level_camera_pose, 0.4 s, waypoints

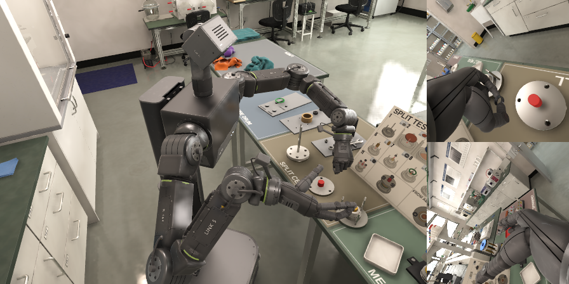R 217 443 405, 92 -4 40, 40 27 -88, 81, tips 13 -10 103, 18 89 104, 3 90 105, -11 90 102, -24 88 86. L 401 756 773, -1 100 0, 18 0 98, 6, tips 15 -25 90, 15 -50 92, 6 -38 54, -8 -35 48, -18 -35 44. Base. Camera 852, -5 60 80, 100 8 0
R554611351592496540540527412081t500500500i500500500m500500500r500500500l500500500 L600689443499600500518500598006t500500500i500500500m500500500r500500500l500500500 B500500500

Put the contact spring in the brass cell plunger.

R554611351591495540540527412081 L605689416500600500548500588000t501497499i501504498r500501501l500501501
